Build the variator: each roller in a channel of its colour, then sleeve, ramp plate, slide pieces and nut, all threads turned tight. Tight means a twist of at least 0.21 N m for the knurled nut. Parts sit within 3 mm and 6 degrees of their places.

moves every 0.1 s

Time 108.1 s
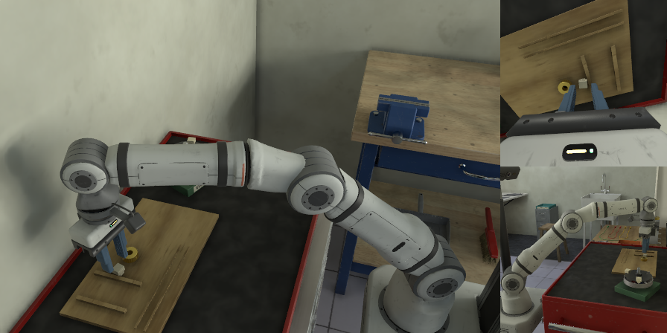C537 R436663389500600500451500413030e527621398

hold
hold
R501505501500499500500
R501511501500498500500
R501514501
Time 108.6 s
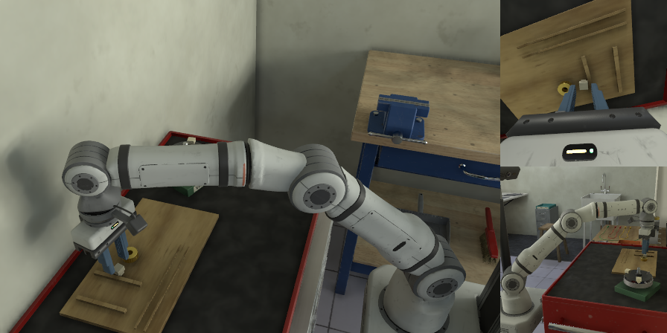C537 R436665389500600500452500412030e528620398

R501513500
R501508500
hold
hold
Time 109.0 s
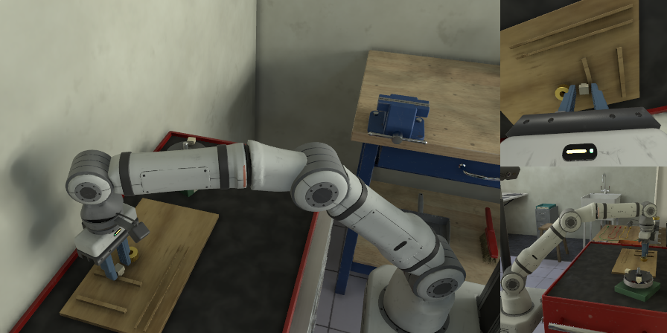C537 R436669389500600500452500412030e528619398

R500499500500500500481
R500500500
hold
hold
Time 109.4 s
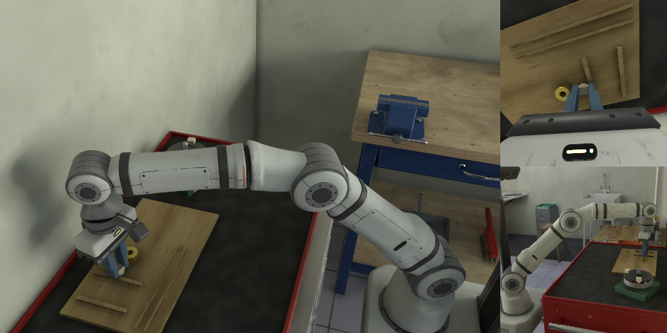C537 R436669389500600500452500412018e528619398

R500500500
hold
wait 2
R500493501
R501485504500499500500
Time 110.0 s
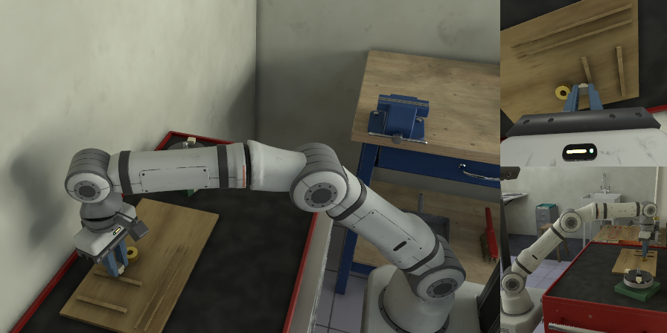C537 R436668389500600500453500412018e528619399

R504477517500495500500
R506474531500490500500
R508474542500487500500
R509477546500485500500
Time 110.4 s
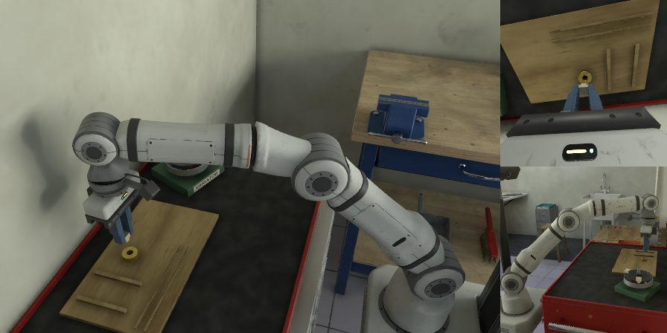C537 R439657403500600500466500406018e530618403

R510481548500484500500
R509483549500484500500
R510486550500484500500
R510488550500483500500
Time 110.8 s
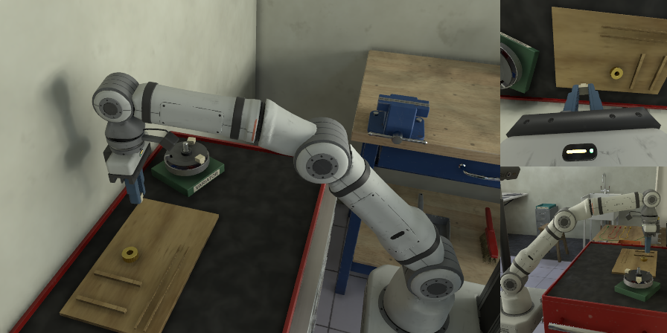C537 R443651424500600499490499401018e532615412

R510489551501483500500
R510490551501484499500
R510493551500484499500
R510496551500483500500
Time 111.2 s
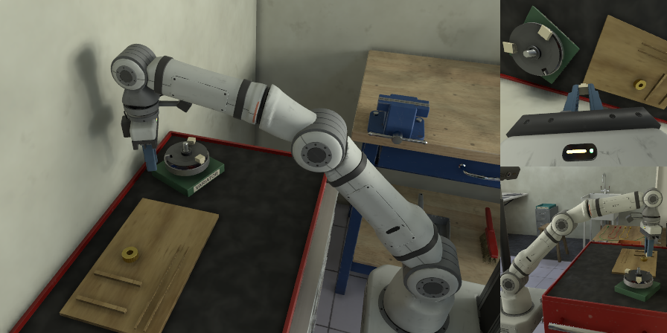C537 R448647445500600499514499401018e533616422

R509499549500483500500
R509503545501485500500
R506509534501489500500
R505512521500493500500
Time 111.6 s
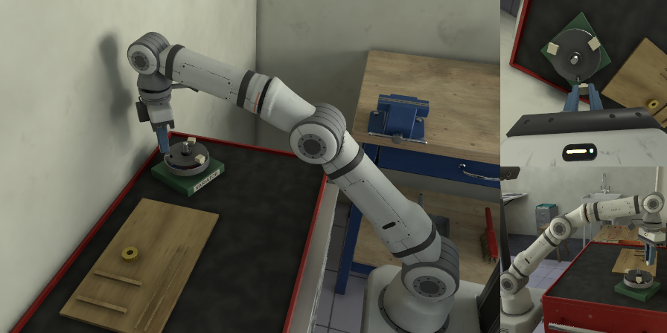C537 R451649462500600500533500406018e534618430

R502509510
R500505503
R500501500
hold
hold
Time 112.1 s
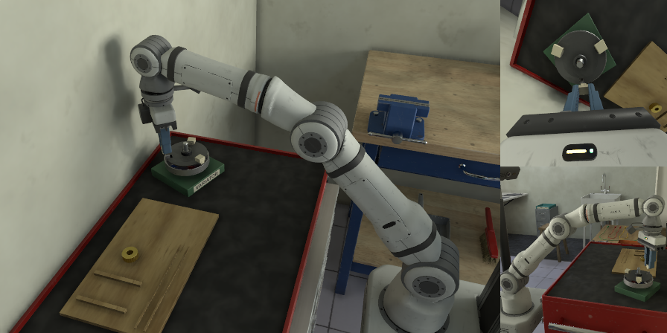C537 R451651464500600500534500406018e534618431

hold
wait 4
R501504501
R502507502
R502508502
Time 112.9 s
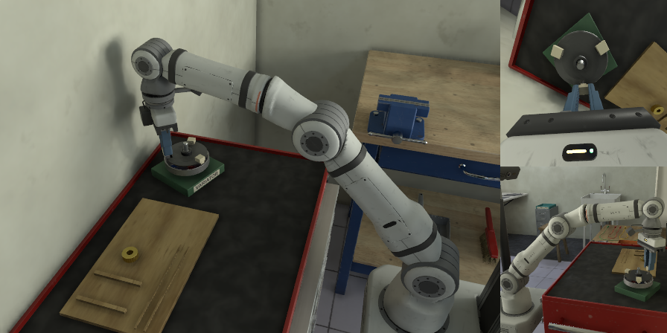C537 R451653464500600500534500406018e535617431

R501507501
R500504501
R500502502
R500502502
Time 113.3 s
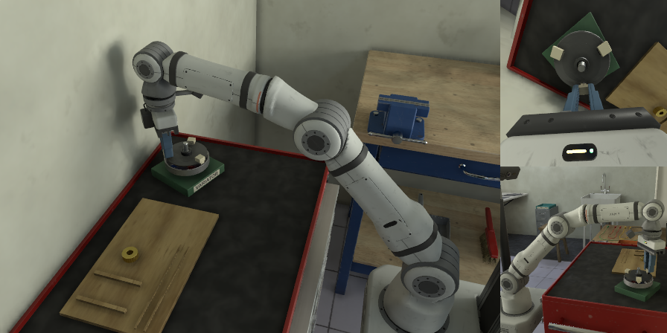C537 R452655465500600500534500406018e536617431

R500504501
R500505500
R500505500
hold
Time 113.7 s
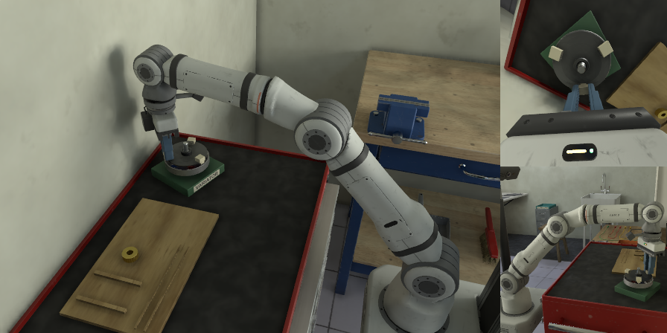C537 R452657465500600500534500406018e536616431

hold
hold
R500500500500500500510
R500500500500500500506
hold
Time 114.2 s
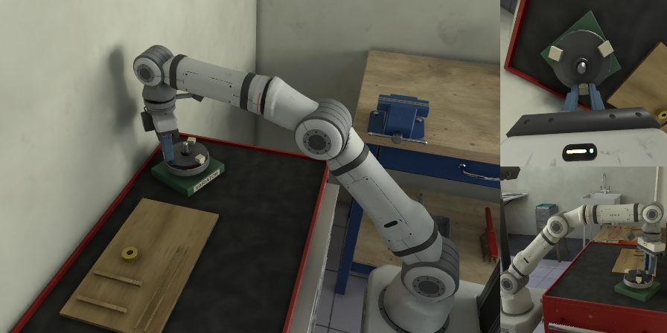C537 R452657465500600500534500406025e536616431

hold
R500497499
R500490499
R499486491500496500500
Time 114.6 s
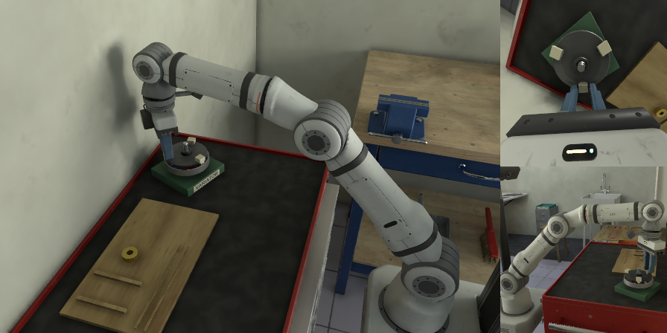C537 R451654464500600500535500406024e536616431

R496486475500489500500
R493490459500483500500
R491496450500479500500
R491502448500478500519
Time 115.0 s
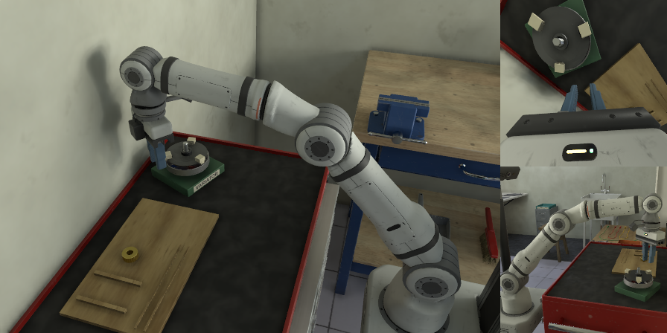C537 R448652447500600500558500418024e535615425

R491505447500477500500
R492506447500478500500
R492508448500478500500
R491510449499478500500
